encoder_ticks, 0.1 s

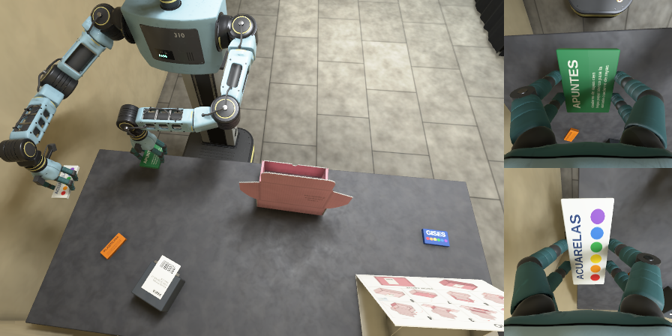R joints 59 39 -45 65 58 -99 -83, 575 -345 893, 0 0 -100, -13 99 0, 50, tips 18 -33 130, 19 33 131, -19 34 131, -19 -33 131. L joints 69 3 -83 86 69 -94 -9, 404 -77 874, 0 0 -100, 0 100 0, 70, tips 19 43 131, 19 -43 131, -19 -43 131, -19 44 131. Torso joints 691. Base. Camera 892 417 1807, -46 -10 -88, -17 99 -3
2719,2489,1531,2789,2707,916,1099,50,18,-33,130,19,33,131,-19,34,131,-19,-33,131,2838,2082,1099,3029,2831,983,1948,70,19,43,131,19,-43,131,-19,-43,131,-19,44,131,691,0,0,2048

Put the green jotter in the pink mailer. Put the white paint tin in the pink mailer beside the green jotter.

2720,2488,1531,2786,2706,916,1098,35,18,-25,129,19,21,129,-19,22,129,-19,-22,128,2838,2083,1099,3029,2831,984,1947,56,19,35,131,19,-30,131,-19,-30,131,-19,32,131,691,1,39,2049
